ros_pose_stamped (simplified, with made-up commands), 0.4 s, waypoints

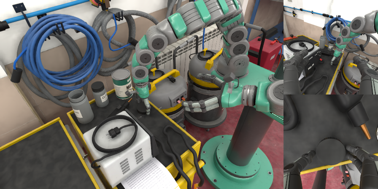R 613 -306 840, 0 1 -100, -18 -98 -1, 78, tips 0 -48 145, 12 47 147, -12 47 147. L 578 -23 1118, 41 -88 -25, -87 -46 17, 116, tips 0 68 146, 12 -66 147, -12 -66 147. Camera 959 300 1546, -37 -65 -67, -83 55 -9
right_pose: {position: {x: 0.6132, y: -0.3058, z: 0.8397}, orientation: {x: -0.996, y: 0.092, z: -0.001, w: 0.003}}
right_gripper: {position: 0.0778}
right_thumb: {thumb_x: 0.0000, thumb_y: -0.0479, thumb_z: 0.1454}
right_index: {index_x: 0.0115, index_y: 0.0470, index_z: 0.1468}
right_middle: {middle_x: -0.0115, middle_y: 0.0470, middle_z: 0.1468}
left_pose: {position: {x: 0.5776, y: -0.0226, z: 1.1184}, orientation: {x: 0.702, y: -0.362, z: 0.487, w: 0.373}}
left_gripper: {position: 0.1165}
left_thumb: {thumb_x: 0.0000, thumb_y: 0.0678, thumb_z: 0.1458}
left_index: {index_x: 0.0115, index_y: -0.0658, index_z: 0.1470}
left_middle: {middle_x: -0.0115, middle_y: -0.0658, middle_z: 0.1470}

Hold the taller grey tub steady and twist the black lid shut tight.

right_pose: {position: {x: 0.6133, y: -0.3056, z: 0.8357}, orientation: {x: -0.996, y: 0.091, z: -0.001, w: 0.003}}
right_gripper: {position: 0.0674}
right_thumb: {thumb_x: 0.0000, thumb_y: -0.0447, thumb_z: 0.1454}
right_index: {index_x: 0.0115, index_y: 0.0395, index_z: 0.1468}
right_middle: {middle_x: -0.0115, middle_y: 0.0395, middle_z: 0.1468}
left_pose: {position: {x: 0.6466, y: -0.0990, z: 1.0919}, orientation: {x: 0.717, y: -0.349, z: 0.502, w: 0.335}}
left_gripper: {position: 0.0964}
left_thumb: {thumb_x: 0.0000, thumb_y: 0.0569, thumb_z: 0.1458}
left_index: {index_x: 0.0115, index_y: -0.0558, index_z: 0.1469}
left_middle: {middle_x: -0.0115, middle_y: -0.0558, middle_z: 0.1469}
